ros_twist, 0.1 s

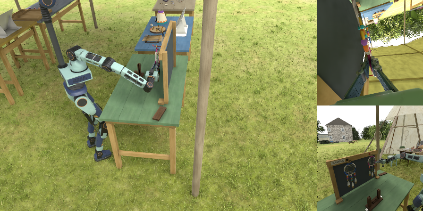R 586 -370 337, 68 71 18, -72 69 0, 8. Base. Camera -334 -1994 1360, 39 68 -62, 85 -52 -5

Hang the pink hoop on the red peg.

twist: {linear: {x: 0.001, y: -0.002, z: -0.009}, angular: {x: 0.00, y: 0.00, z: 0.00}}
gripper: {position: 0.000}
cmd_vel: {linear: {x: 0.000, y: 0.000}, angular: {z: 0.00}}
